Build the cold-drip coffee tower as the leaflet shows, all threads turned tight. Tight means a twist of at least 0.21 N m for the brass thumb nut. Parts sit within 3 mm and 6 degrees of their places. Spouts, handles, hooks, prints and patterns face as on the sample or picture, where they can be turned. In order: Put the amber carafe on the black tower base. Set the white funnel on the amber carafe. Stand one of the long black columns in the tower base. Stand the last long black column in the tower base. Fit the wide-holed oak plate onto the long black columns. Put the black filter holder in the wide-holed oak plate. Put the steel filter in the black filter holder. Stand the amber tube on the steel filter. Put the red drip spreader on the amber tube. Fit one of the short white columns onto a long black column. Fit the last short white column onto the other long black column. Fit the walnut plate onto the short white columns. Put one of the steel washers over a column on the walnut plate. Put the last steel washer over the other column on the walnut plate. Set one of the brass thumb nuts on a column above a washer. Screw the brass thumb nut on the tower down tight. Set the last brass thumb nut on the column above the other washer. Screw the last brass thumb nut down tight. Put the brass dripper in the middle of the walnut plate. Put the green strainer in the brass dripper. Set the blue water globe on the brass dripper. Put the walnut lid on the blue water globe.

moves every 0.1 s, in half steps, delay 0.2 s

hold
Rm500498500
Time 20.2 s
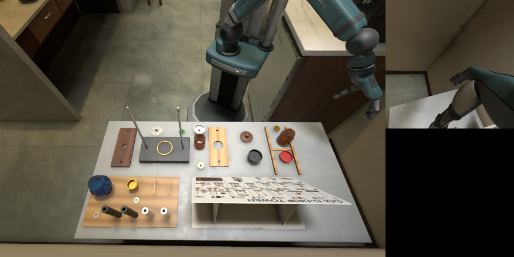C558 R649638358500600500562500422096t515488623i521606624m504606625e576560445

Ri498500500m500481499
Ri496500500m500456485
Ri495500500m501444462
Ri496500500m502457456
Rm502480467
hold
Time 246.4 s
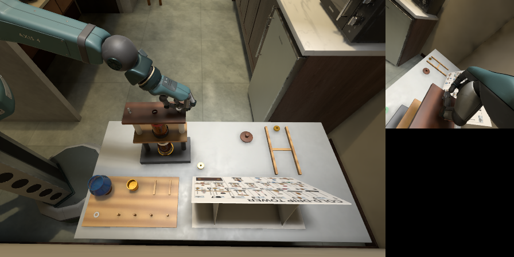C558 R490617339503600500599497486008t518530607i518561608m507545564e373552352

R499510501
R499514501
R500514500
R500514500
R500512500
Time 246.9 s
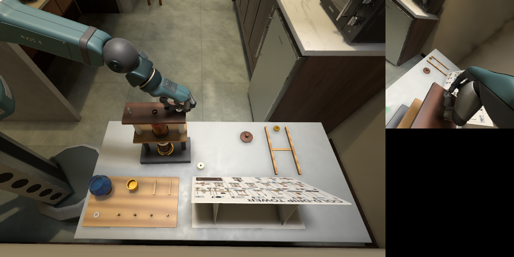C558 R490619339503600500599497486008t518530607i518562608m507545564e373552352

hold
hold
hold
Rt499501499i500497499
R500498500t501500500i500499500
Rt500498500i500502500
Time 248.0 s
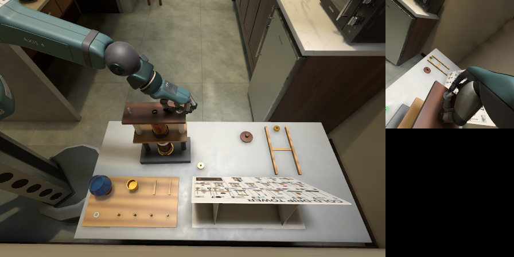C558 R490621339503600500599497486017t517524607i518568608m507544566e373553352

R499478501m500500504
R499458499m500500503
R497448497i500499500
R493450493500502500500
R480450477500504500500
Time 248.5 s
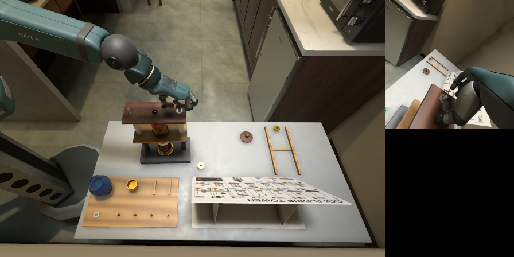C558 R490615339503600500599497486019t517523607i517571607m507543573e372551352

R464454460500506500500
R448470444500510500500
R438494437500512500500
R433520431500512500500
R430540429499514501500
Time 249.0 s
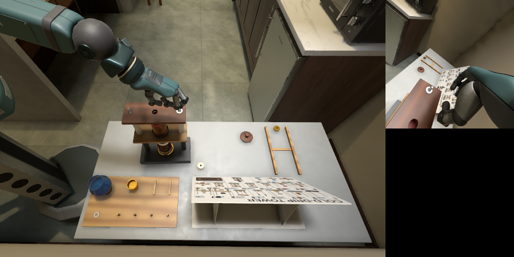C558 R481605330503600499598496480019t517523607i517570607m507543574e366543350

R429552427500514503500
R430558431501514501500
R431562433500514500500
R431564433500514500500
R431564433499514501500
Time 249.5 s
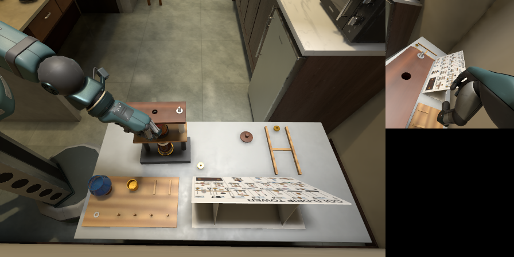C558 R463617313503600499595497468019t517523607i517570607m507543574e356534345

R431564433499514501500
R430566434500516500500
R431566436500516500500
R431570438500514500500
R430572440499514501500
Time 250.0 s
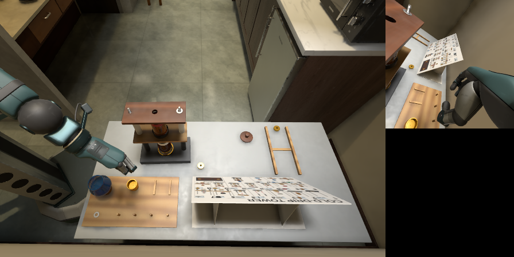C558 R444636294503600499589496455019t517523607i517570607m507543574e351533337

R430574445501514501500
R431576450500514500500
R434582455500514500500
R435584460500512500500
R435588465500512500500
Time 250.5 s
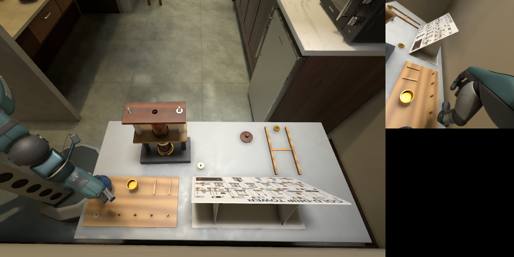C558 R429653282503600498583497445019t517523607i517570607m507543574e351536330

R437590470500512500500
R438592474500510500500
R441588477500510500500
R454572481500508500500
R466550485500506500500
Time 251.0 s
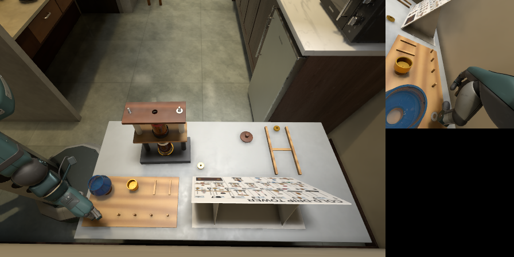C558 R413677275502600498577497436019t517523607i517570607m507543574e354546319

R482526493
hold
hold
hold
hold
hold
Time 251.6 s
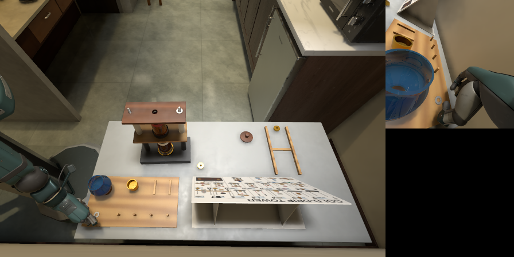C558 R407686272502600498574497433019t517523607i517570607m507543574e355553313

hold
R503514500
R506530500
R506538500
R501536501
R500526500
R500520500
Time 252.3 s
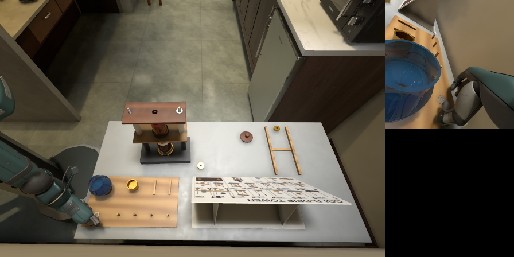C558 R408691272502600498574497433019t517523607i517570607m507543574e357557312

R500514500
R499512501
R500506500
hold
hold
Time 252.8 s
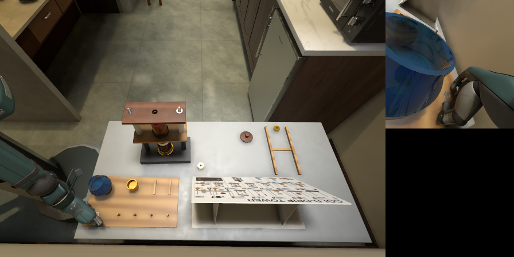C558 R408696272502600498574497433019t517523606i517570607m507543574e359562311

Rt500505500i500495500
hold
hold
Ri501495500
Rt501502501
Rt500497501i500495501
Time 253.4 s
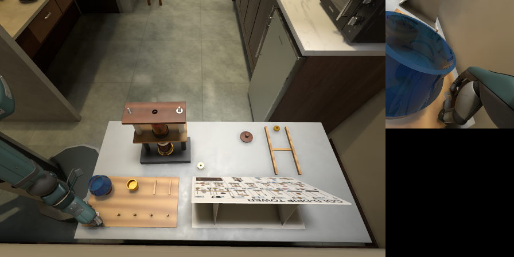C558 R408696272502600498574497433013t517527606i517566607m507543574e359562311

Ri500496501
Ri500495500
Ri500495500
Ri500495500
Rt501500500i500499500
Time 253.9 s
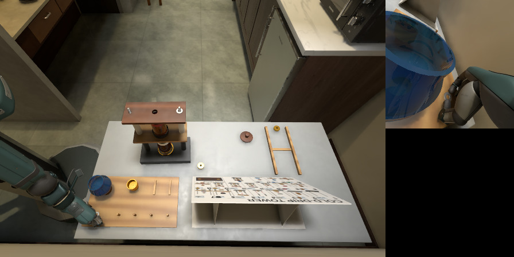C558 R408696272502600498574497433010t517526606i518559608m507543574e359562311

Rt501503499i501499498m500500499
Rt501504499i501498498m500500497
Rt501504499
Rm500500497
Rm500500497
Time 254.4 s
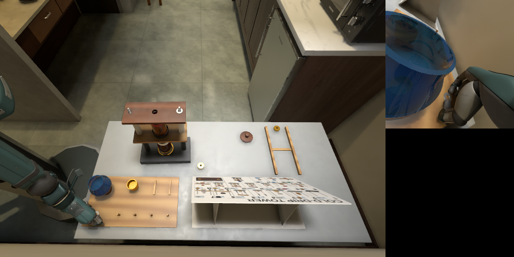C558 R408696272502600498574497433010t517526606i519559608m507543573e359562311

hold
Ri500495498m500500497
hold
R500500500m500500497
R500496500
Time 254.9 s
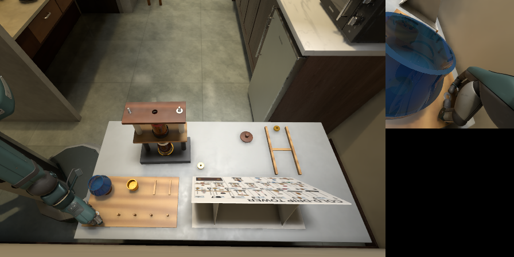C558 R408696272502600498574497433009t517527606i518559608m507543568e359562311

R500490500
R500484500t500500499i501496498m500501499
R500476500t499500499m500501500
R501462501m500500501
R506436509500496500500m500500502
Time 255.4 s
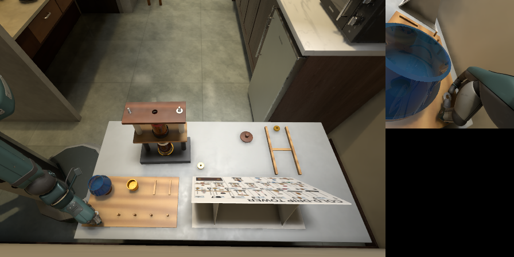C558 R408693272502600498574497433009t518527606i518559608m507544565e358560311

R512412521500494500500i500497499
R521398533500492500500
R528396543500490500500
R532400550500488500500
R538404556500486500500t500502499
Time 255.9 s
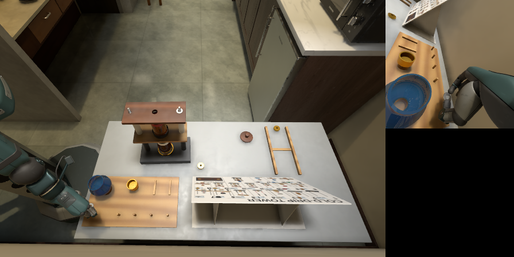C558 R411673277503600498577496437010t517526606i518558608m507544567e353546319

R540408561501486501500
R543410564501484501500i501496498m500500499
R543412567500484500500t500502499
R545414568500484500500m500500498
R546416570500484500500
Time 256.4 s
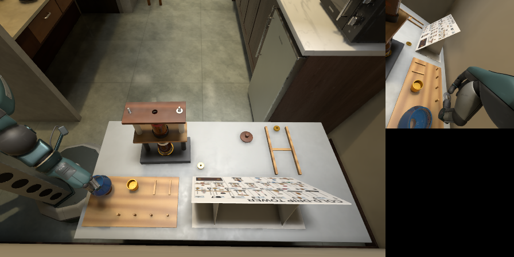C558 R420649292503600498585497447010t517527607i518559608m507544567e346530333

R549418573501484501500
R549422575501484501500t499501499i500497498m500500501
R550424580500482500500m500500502
R551428581500482500500
R554432584501482499500t500501499
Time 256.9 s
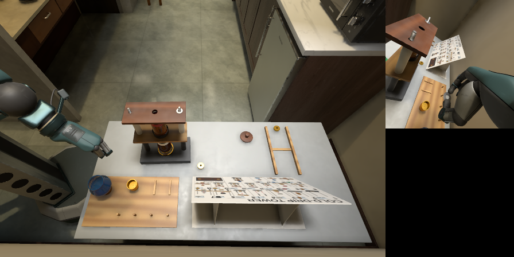C558 R432628310503600499592497461009t517527607i518559608m507544566e339522345

R556438585501482499500
R557446587500480500500
R551462581500482500500
R543484567500486500500
R528496546501492499500
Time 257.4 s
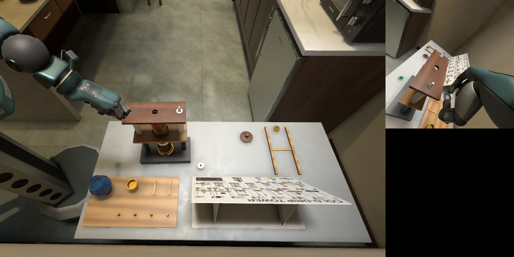C558 R446611331503600499597497477009t517527607i518559608m507544567e338521353

R514500523
hold
hold
hold
hold
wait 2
